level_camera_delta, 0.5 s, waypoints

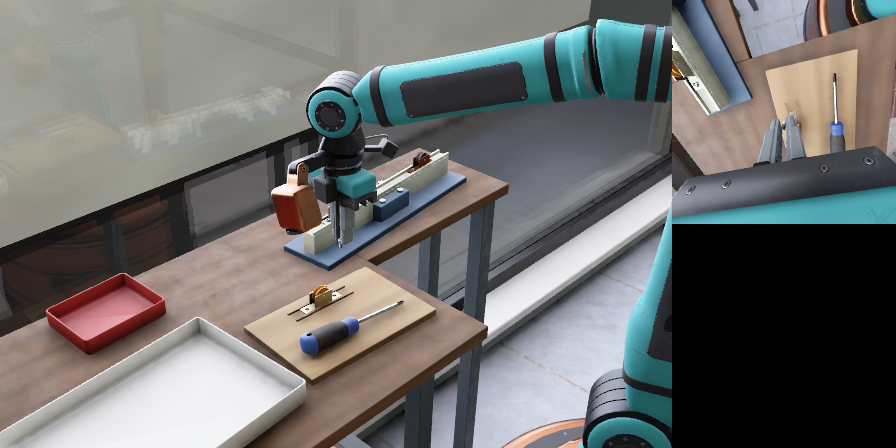R 1 703 1176, 1 100 1, 66 0 -75, 8. Camera 817, -1 50 86, 100 1 0

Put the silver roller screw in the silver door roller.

R487540472499501501492
